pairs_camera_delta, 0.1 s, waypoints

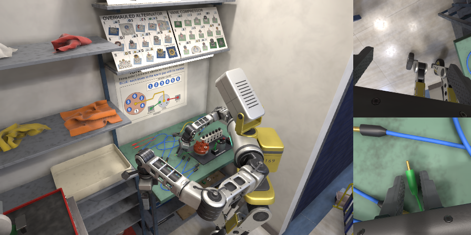R 12 257 1562, -39 82 42, -14 -51 85, 24. L -119 332 948, 1 86 52, 5 -52 85, 110. Base. Camera 1043, -1 -86 -52

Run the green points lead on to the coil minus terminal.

R: position x=+0 y=+0 z=+0 | L: position x=+0 y=+0 z=+0 | base forward=+0 left=+0 turn_left=+0.0
